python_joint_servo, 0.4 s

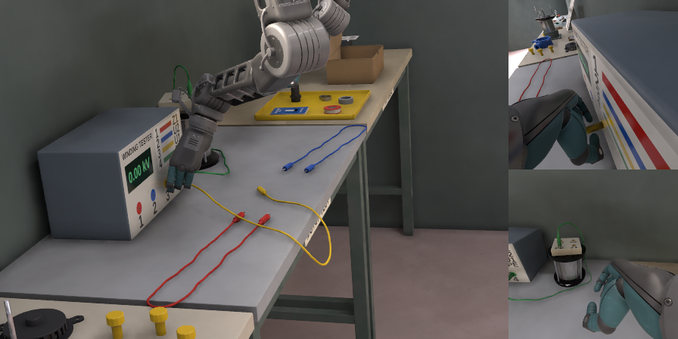R joints -22 72 -74 130 -62 -57 149, 130 -202 942, 14 46 -88, 95 -30 -1, 12, tips 17 28 106, 17 66 108, 7 43 74, -10 40 66. L joints -23 19 -38 101 -33 -79 151, 275 187 821, 40 -18 -90, 2 -98 20, 13, tips 16 -27 106, 17 -67 108, 6 -44 71, -10 -41 63. Torso joints 573. Base. Camera -438 1814 1422, 29 -90 -31, -96 -28 -9
right.servo_j([-0.378, 1.262, -1.293, 2.266, -1.089, -0.990, 2.593])
right.gripper.move(0.012)
right.move_thumb(0.017, 0.028, 0.106)
right.move_index(0.017, 0.066, 0.108)
right.move_middle(0.007, 0.043, 0.074)
right.move_ring(-0.010, 0.040, 0.066)
left.servo_j([-0.395, 0.325, -0.658, 1.770, -0.583, -1.377, 2.631])
left.gripper.move(0.013)
left.move_thumb(0.016, -0.027, 0.106)
left.move_index(0.017, -0.067, 0.108)
left.move_middle(0.006, -0.044, 0.071)
left.move_ring(-0.010, -0.041, 0.063)
torso.move(0.573)
base.move(0.000, 0.000, 0.000)

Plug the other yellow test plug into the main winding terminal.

right.move_thumb(0.017, 0.027, 0.106)
right.move_middle(0.007, 0.044, 0.073)
left.servo_j([-0.411, 0.335, -0.654, 1.802, -0.583, -1.389, 2.624])
left.gripper.move(0.012)
left.move_thumb(0.017, -0.027, 0.106)
left.move_index(0.017, -0.066, 0.108)
left.move_middle(0.006, -0.043, 0.074)
left.move_ring(-0.010, -0.040, 0.066)
